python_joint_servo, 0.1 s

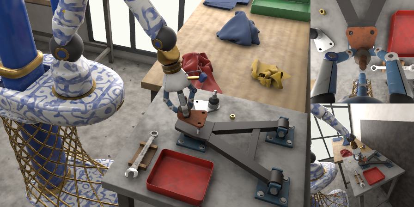R joints -15 14 -18 127 11 23 110, 486 -5 117, 30 -1 -95, -48 -86 -15, 34, tips 0 -24 146, 21 13 146, -22 13 146. Torso joints 520. Base. Camera 692 -812 801, -28 73 -62, 93 36 0
arm.servo_j([-0.269, 0.240, -0.307, 2.208, 0.187, 0.401, 1.923])
arm.gripper.move(0.034)
arm.move_thumb(0.000, -0.024, 0.146)
arm.move_index(0.021, 0.013, 0.146)
arm.move_middle(-0.022, 0.013, 0.146)
torso.move(0.520)
base.move(0.000, 0.000, 0.000)

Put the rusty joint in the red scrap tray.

arm.servo_j([-0.273, 0.232, -0.312, 2.207, 0.181, 0.408, 1.928])
arm.gripper.move(0.019)
arm.move_thumb(0.000, -0.002, 0.135)
arm.move_index(-0.007, -0.003, 0.128)
arm.move_middle(0.006, -0.003, 0.130)
base.move(0.000, 0.000, 0.001)
